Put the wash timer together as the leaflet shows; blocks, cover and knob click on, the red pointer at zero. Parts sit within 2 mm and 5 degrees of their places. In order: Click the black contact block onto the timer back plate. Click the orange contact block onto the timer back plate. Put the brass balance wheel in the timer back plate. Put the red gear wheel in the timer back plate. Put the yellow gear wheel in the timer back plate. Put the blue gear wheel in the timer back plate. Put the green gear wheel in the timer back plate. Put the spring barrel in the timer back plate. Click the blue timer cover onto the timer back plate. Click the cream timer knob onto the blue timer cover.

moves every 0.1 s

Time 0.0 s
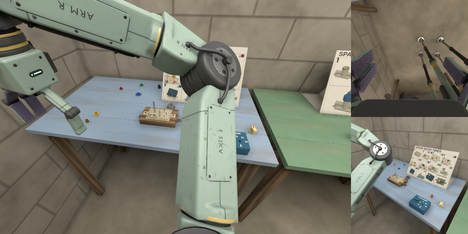C540 R434550305500600500594500465120e514529319

hold
B501501500
B502505499
B504509498
B506515496
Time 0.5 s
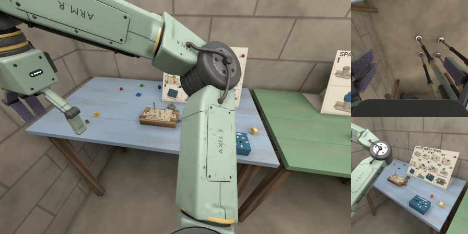C540 R434550305500600500594500465120e514529319

B508519495
B510524494
B511528493
B513532492
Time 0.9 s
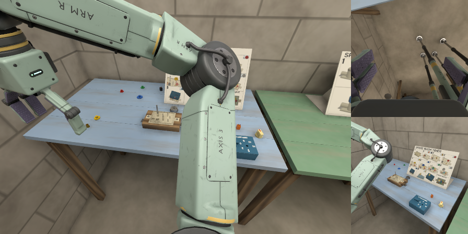C540 R434550305500600500594500465120e514529319

B515535491
B516538490
B517540490
B518542489
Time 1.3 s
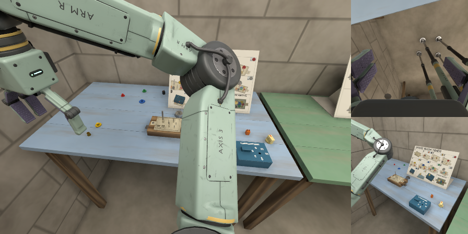C540 R434550305500600500594500465120e514529319

B519544489
B519545488
B519546488
B519546488
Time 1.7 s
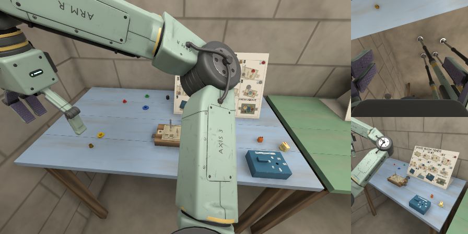C540 R434550305500600500594500465120e514529319

B519546489
B519545489
B518543489
B518541489
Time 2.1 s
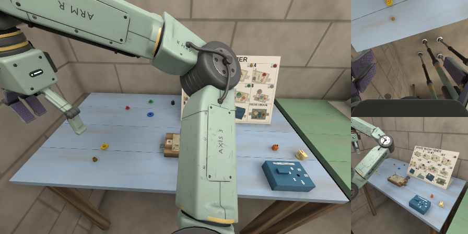C540 R434550305500600500594500465120e514529319

B517539490
B515536491
B513532492
B512528493
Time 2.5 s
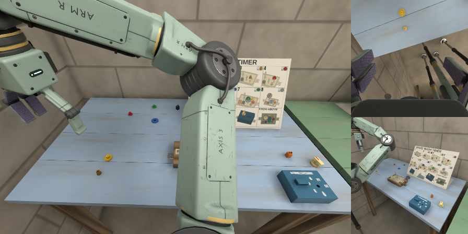C540 R434550305500600500594500465120e514529319

B510525494
B508521495
B506515496
B505510497
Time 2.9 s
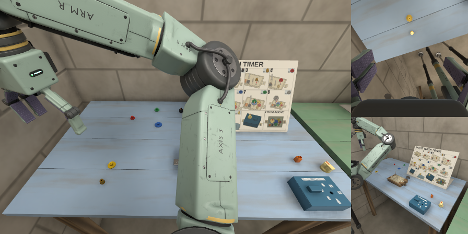C540 R434550305500600500594500465120e514529319

B503506498
hold
hold
hold
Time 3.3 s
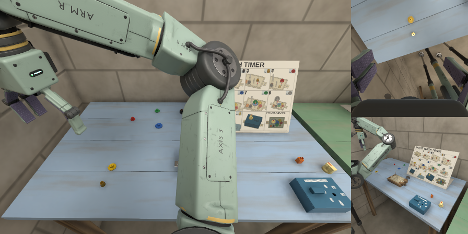C540 R434550305500600500594500465120e514529319

hold
hold
R507498509500500500460
R516496520500501500460
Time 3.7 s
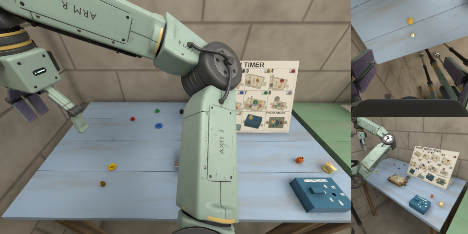C540 R436550307500600500594500465118e514529319

R526497534501502500460e525506499
R532501541502503499460e532503494
R535504546502505499460e535501491
R536505546502507499460e532501490
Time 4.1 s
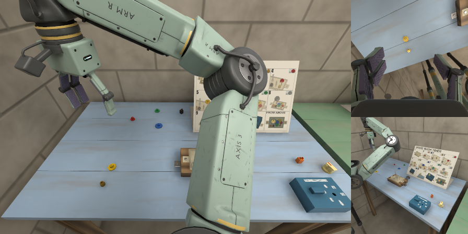C540 R449550324500600502592500460086e526531318

R536506547503508498460e529502491
R536507546504507498460e524503492
R536508547504507498460e522505493
R535510545504508498463
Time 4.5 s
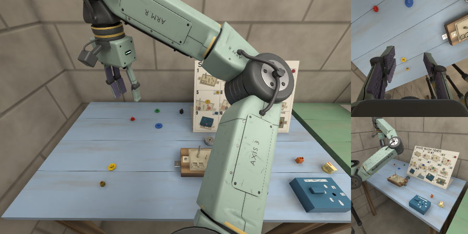C540 R463553343503600506587500451050e537533314

R535512546504508498500
R535513546503508498500
R535515545503507497500
R535517545504508497500
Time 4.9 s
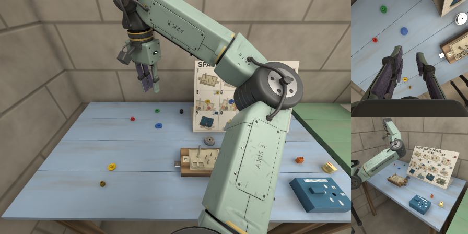C540 R478559361507599509581499441026e543537314

R533520543504507497500
R533522543504508498500
R532526543503508498500
R531530541503508498500
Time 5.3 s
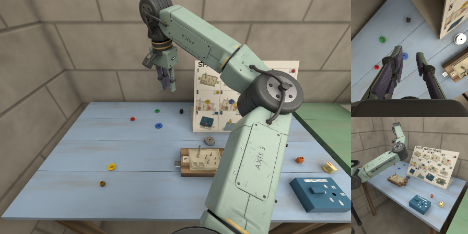C540 R492569379511599511574499432027e546541314

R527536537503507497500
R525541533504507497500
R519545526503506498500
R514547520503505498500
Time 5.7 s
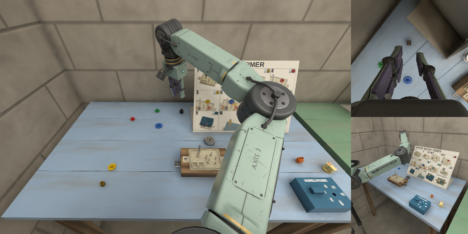C540 R501585391515598513567499426026e548549316

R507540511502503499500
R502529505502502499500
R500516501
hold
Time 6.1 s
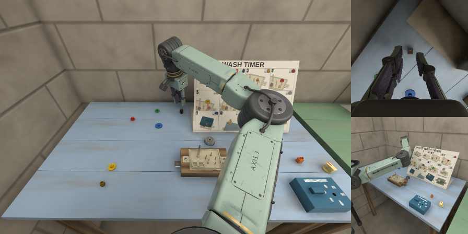C540 R503596393517597515565500424026e550554317

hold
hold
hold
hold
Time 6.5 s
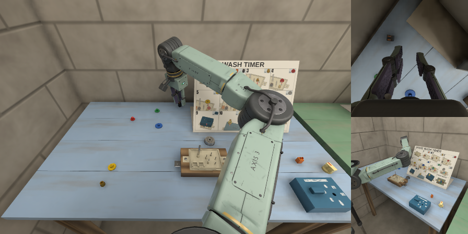C540 R503596393517597515565500424026e550554317

R500494505500501500500
R500489512500503500500
R499492525500506500500
R499502534500509500500
